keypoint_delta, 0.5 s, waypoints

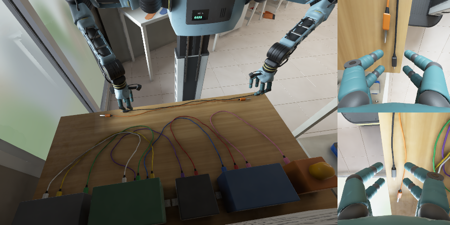R -235 611 504, 0 100 1, 9 1 -100, 39, tips 19 -28 131, 19 28 131, -19 27 131, -19 -27 131. L 457 619 595, 0 100 0, -20 0 98, 39, tips 18 28 131, 19 -27 131, -19 -27 131, -19 27 131. Base. Camera 674, -3 81 59, 100 4 0

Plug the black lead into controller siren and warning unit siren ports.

R499508502502500493502499502t500500500i500500501m500500500r500500500 L500500500499500505501500496i500500500m500500500r500500500 B500500500
